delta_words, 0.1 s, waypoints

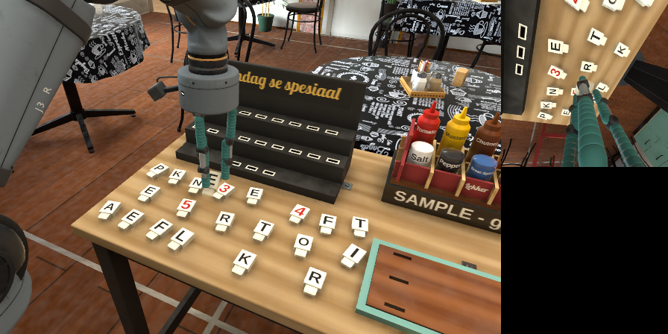R -71 404 543, -2 100 -9, 64 -5 -77, 35. Base. Camera 511, 0 58 81, 100 -1 0

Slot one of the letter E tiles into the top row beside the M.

R left 5 up 38 away 81 tipaway 18 cw 1 tipright 7 close 8 B500500500
